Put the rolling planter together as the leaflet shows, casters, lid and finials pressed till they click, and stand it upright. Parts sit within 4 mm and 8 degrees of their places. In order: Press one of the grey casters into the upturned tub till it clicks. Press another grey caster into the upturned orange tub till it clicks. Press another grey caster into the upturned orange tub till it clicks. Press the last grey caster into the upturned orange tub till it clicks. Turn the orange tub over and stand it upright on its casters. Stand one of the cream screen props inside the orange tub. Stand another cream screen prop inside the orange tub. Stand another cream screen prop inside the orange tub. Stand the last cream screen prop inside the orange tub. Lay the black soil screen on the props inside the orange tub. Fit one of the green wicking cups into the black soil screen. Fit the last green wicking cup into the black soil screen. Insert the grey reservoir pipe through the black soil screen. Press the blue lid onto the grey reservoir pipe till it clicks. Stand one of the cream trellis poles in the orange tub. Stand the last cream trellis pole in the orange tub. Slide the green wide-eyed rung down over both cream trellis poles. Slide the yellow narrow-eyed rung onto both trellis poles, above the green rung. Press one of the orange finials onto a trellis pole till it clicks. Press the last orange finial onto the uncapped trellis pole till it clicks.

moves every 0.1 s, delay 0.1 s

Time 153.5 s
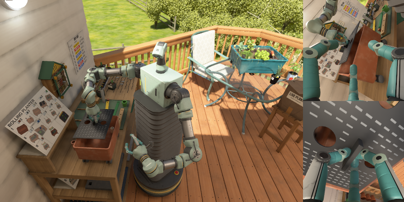C538 R399737493500600500600500495004t500486646i505506644m494506643e391677563 L472731443446500584573550546067t500542646i536479647m464479646e568735422

hold
hold
R505499492
R510500483499500501500
R514501476499500502500
R514502475
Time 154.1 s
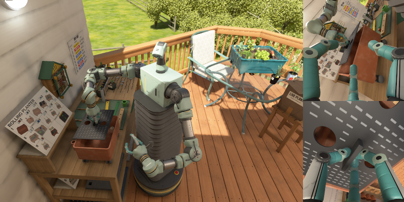C538 R400737490500600500600500495004t500486646i505506644m494506643e391678558 L472731443446500584573550546067t500542646i536479647m464479646e568735422

R513502478
R511502481499500501500
R509502486
R507503490
R504503494
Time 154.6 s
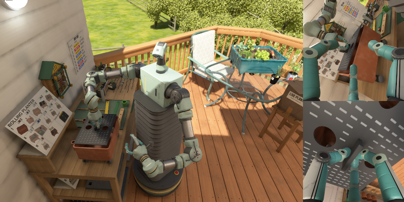C538 R405739480498600499600502495004t500486646i505506644m494506643e393679550 L472731443447500584573550546067t500542646i536479647m464479646e568735422

R502504497
R501507500
R501510501
R501515502
R501518501
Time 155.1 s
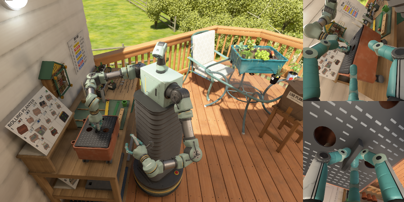C538 R406742479498600499600502495004t500486646i505506644m494506643e393681549 L472731443446500584573550546067t500542646i536479647m464479646e568735422

R500522502
R500524501
R500526502
R501526502
R501524501
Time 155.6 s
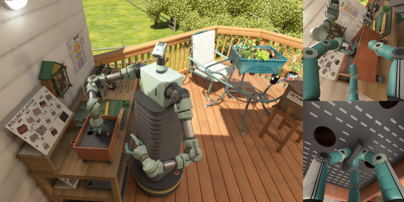C538 R406752479498600499600502495004t500486646i505506644m494506643e394687549 L472731443446500584573550546067t500542646i536479647m464479646e568735422

R501522501
R501519501
R500515502
hold
R501502501
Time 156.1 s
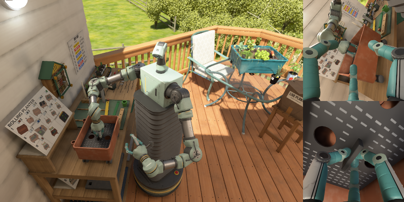C538 R406763479498600499600502495004t500486646i505506644m494506643e396694549 L472731443446500584573550546067t500542646i536479647m464479646e568735422

R501499501
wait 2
Rt500513493i486490490m513491491
Rt500499500i499500500m501500500
Rt500499500i501501500m499501500
Rt500498500i502501500m498501500
Rt500497499i503501499m497501499
Rt500492500i510504501m492503501
Rt500492500i513505501m489504502
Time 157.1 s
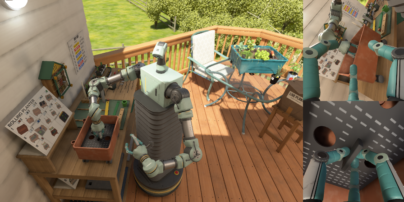C538 R406763479498600499600502495012t500482646i508508644m491508643e396694549 L472731443446500584573550546067t500542646i536479647m464479646e568735422

Rt500496501i510504502
Ri506502501m494502502
hold
Rm498500501
hold
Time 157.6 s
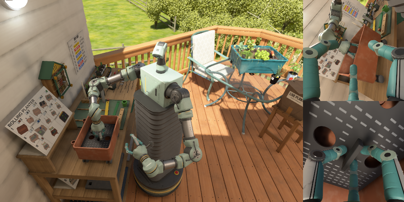C538 R406763479498600499600502495031t500476647i520513646m480512647e396694549 L472731443446500584573550546067t500542646i536479647m464479646e568735422

Rm499500500
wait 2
R500489502
R500478502t500496500i504501500m496502500
R500465502500502500500t500488500i511506500m489506500
R500457504500504500500t500482500i516509500m484509500
R497450513501507499500
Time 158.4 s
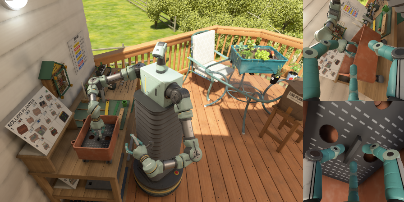C538 R406756479498600499600502494047t500468647i527516647m473515647e395691549 L472731443446500584573550546067t500542646i536479647m464479646e568735422

R493448524501509498500
R488455539501510498500m497502500
R485466552501511497500
R482478561501511497500
R481486564501511497500
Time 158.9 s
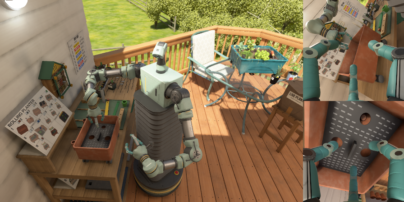C538 R401737496501600500598499478069t500457647i537522647m463521647e390678566 L472731443447500584573550546067t500542646i536479647m464479646e568735422

R481492565502511498500
R481496565502511498500
R481501565502511498500
R481505565502511498500
R481512563502511498500
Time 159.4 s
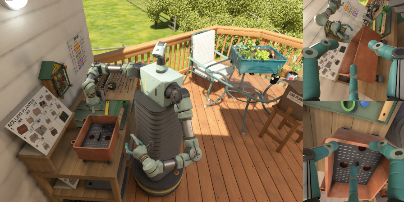C538 R392736524504600502593497462069t500457647i537522647m463521647e393677593 L472731443446500584573550546067t500542646i536479647m464479646e568735422

R482519560502511498500
R485533550502511498500
R489546538502511498500
R494556522502509499500
R498560511501506500500
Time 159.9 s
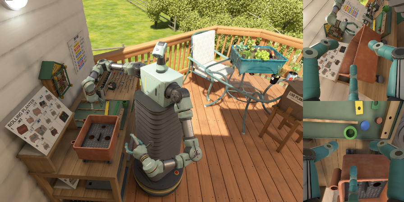C538 R386751544508600504585495448069t500457647i537522647m463521647e399682609 L472731444446500584573550546067t500542646i536479647m464479646e568735422

R500557503
R501551501
R502542500
R502533501
R501520501
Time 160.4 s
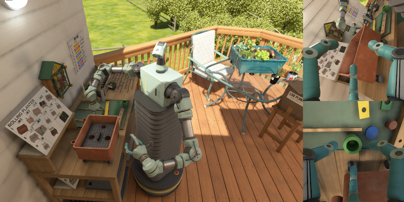C538 R385773544508600504584495446070t500457647i537522647m463521647e400692607 L472731443446500584573550546067t500542646i536479647m464479646e568735422

hold
R501501500500501500500
hold
hold
hold
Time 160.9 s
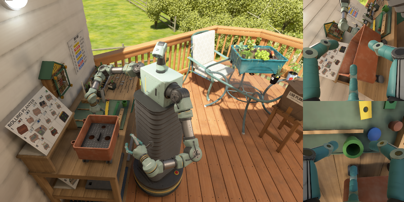C538 R385776544508600504584495445070t500457647i537522647m463521647e400693606 L472731443446500584573550546067t500542646i536479647m464479646e568735422

hold
R501498500
R501498499
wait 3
R501506499500499500500
R502514498
